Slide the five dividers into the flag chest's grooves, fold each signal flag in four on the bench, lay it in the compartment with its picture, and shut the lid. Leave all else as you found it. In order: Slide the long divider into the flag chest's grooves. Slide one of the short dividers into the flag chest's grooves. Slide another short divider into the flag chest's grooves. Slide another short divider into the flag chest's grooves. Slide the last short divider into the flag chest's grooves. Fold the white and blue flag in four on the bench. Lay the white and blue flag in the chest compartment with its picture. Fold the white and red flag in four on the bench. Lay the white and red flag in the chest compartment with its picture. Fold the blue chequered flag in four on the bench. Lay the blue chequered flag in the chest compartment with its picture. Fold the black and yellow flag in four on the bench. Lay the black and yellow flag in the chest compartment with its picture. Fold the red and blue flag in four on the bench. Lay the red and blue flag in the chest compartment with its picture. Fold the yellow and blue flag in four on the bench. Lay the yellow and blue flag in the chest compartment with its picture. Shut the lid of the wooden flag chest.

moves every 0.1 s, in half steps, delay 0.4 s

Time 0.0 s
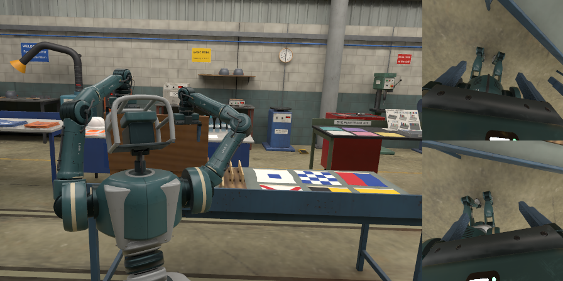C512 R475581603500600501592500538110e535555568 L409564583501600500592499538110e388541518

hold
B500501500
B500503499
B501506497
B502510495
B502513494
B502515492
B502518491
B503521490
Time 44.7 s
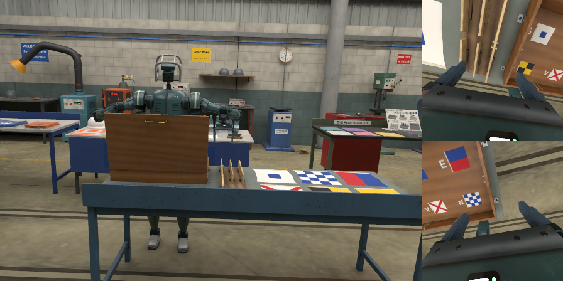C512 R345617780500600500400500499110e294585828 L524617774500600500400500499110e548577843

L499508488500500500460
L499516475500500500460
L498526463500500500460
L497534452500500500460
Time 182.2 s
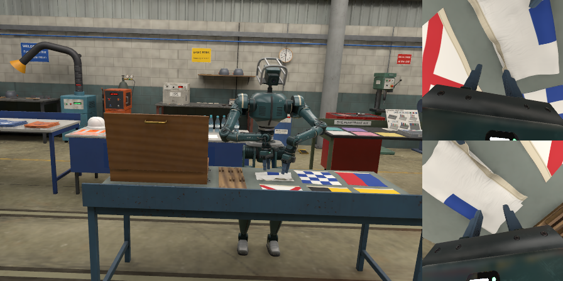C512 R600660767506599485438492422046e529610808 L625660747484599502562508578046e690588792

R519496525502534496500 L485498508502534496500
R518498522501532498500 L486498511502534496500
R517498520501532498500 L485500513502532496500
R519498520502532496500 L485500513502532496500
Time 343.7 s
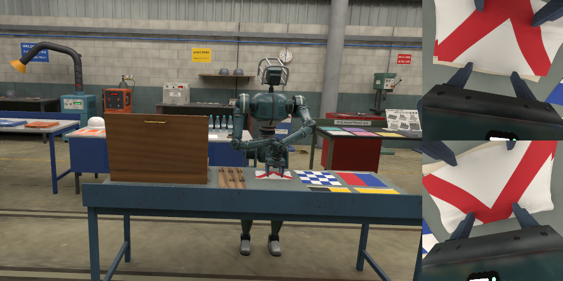C512 R614672787500599486400500503084e552632832 L614672762501599514600500497084e673587789

R500504500 L500502500
R501506498 L500506500
R500506500 L499508502
R500506500 L501508503
R500506500 L502508501
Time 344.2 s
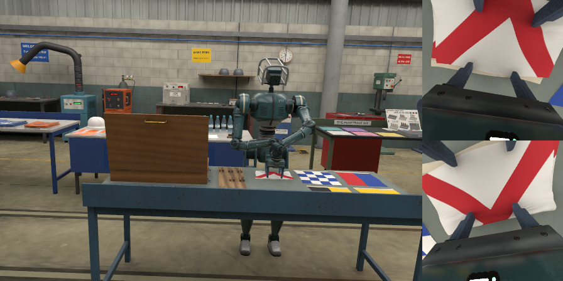C512 R614673787500599486400500504084e551632833 L613673762501599514600500496084e672588790

R500506500 L501510503
hold
hold
hold
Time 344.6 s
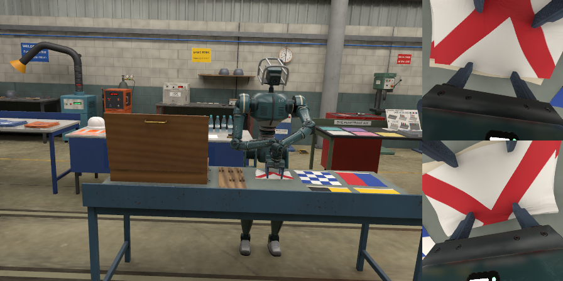C512 R615673787499599486400500504084e552632833 L614674762501599514600500496084e672589790

hold
R500506500500500500490 L501508503500500500490
R500506500500500500490 L501508503500500500490
R498506499500500500490 L502508501502500501490
R498506499500500500490 L502508501502500501490
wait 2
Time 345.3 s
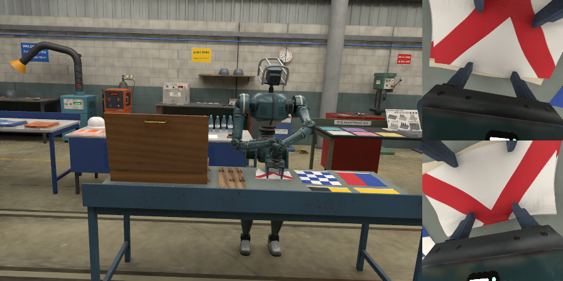C512 R615673787499599486400500504080e552632833 L613674762501599513600500496082e672589790

hold
R500508500
hold
hold
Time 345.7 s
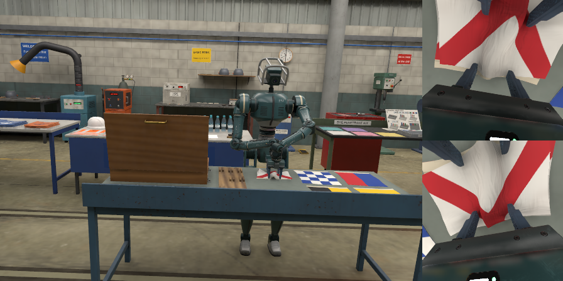C512 R615673787499599486400500504064e552632833 L614674762501599513600500496064e672589790

R498508499500500500490 L500508500500500500490
R498506499500500500490 L500508500500500500490
R497506501502500501490 L502508501502500501490
R499508502502500501490 L502508501502500501490
L502508501500500500490
R498506499500500500497
L502506501500500500497
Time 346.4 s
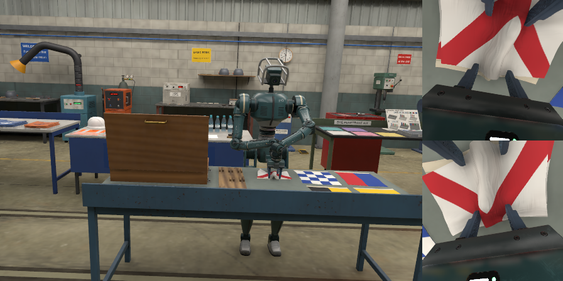C512 R615673786499599486400500504055e552632833 L613674762501599513600500496056e672589790

R497508501
L500508500
hold
hold
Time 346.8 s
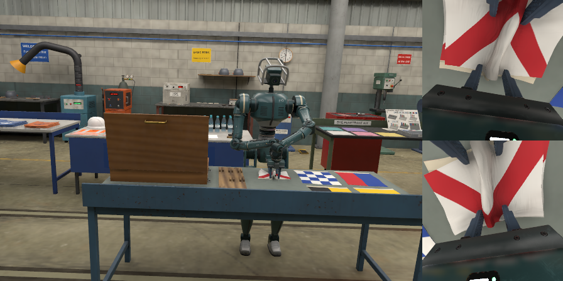C512 R615673786499599486400500503042e552632833 L613674762501599513600500496045e672589790

R498508499500500500503
R498508499500500500490 L502508501503500499490
R497506501502500501490 L502508501503500499490
R497508501502500501490 L502508501500498500490
R500508500500500500490 L502508501500498500491
R500506500500502500490 L502508501500500500500
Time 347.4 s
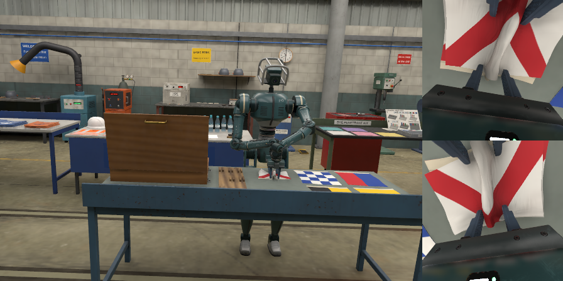C512 R615673786500599486400500503043e552632833 L613674762501599513600500496042e672589790

hold
R498508499500500500497
hold
hold
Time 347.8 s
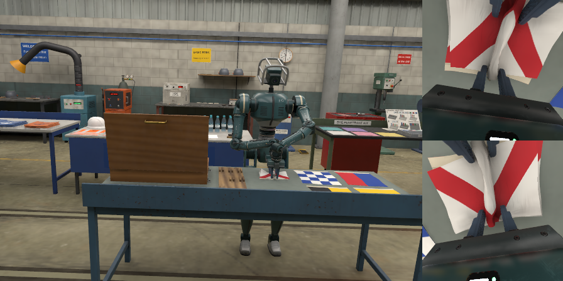C512 R615673787500599486400500503031e552632833 L613674762500599514600500497023e672589790

hold
R497508501502500501490 L502508501500500500490
R497506501502500501490 L502508501501500498490
R500506500500500500493 L502508501501500498490
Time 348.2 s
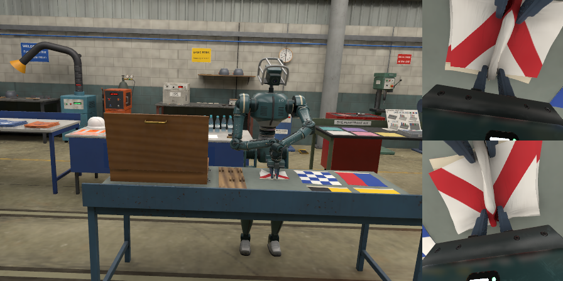C512 R615673786500599486400500504023e552632833 L613674762500599513600500496023e672589790

R502506501500500500493 L502506501500500500493
R499508502500500500495 L502506501500500500493
R499508502 L503508499
R499508502
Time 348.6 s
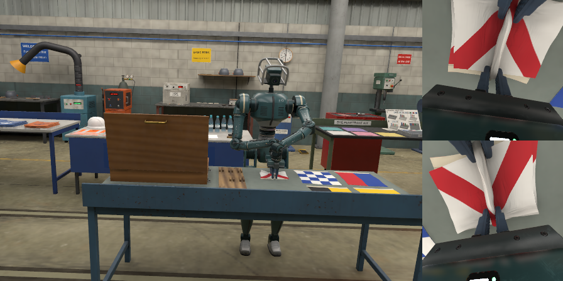C512 R614673786499599486400500504012e552632833 L613674762501599513600500496014e672589790

hold
hold
R499506502503500499490
L503506499
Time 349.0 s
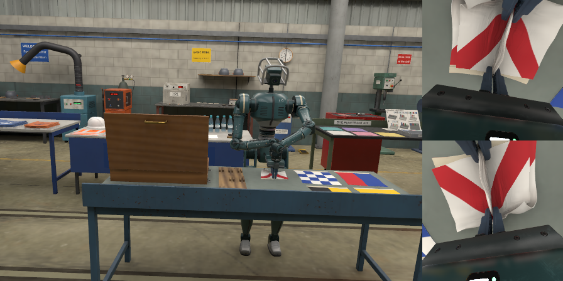C512 R615673786499599485400500504005e552632833 L613674762501599513600500496005e672589790

hold
hold
L503508499
hold
hold
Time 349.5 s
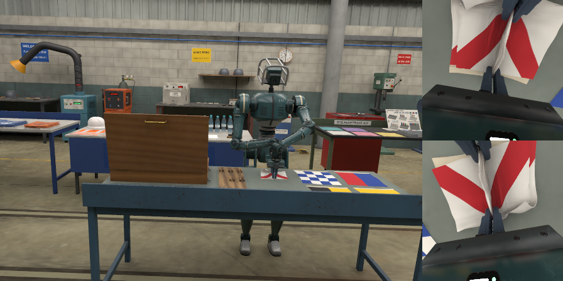C512 R614673786500599486400500504004e552632833 L613674762501599513600500496005e672589790

hold
L503506499
hold
hold
L503508499
hold
hold
hold
L503506499
hold
hold
L503508499
hold
R499506502
hold
L503506499
hold
hold
hold
L503508499
hold
hold
R499508502
L503506499
hold
hold
R499506502 L503508499
hold
hold
L503506499
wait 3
L503508499
hold
hold
R499498502 L503498499
R499486502 L504484500
R500472500 L503468499
R502458501 L500452500502502501500
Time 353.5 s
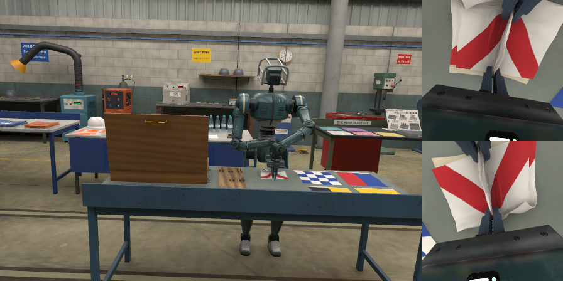C512 R614673786500599486400500504004e552632833 L613674762501599513600500496005e672589790

R501444498499500502500 L501440498502500501500
R497436496499496502500 L504432497500494500500
R493430496500486500500 L507426495500484500500e523460489
R489432495502476501500 L510430494500478500500e525458490
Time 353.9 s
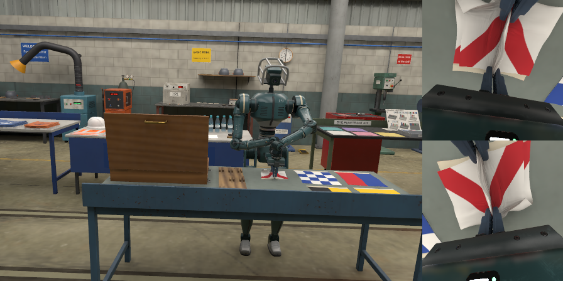C512 R614667787500599486400500504004e552632832 L614668762501599514600500496005e674586789

R488450492502470501500 L512448495502472501500
R489474490502470501500e475480465 L512472495502470501500
R489486490499470502500e464472460 L514486494501468503500
R489492490499470502500e461470461 L513492495501470503500
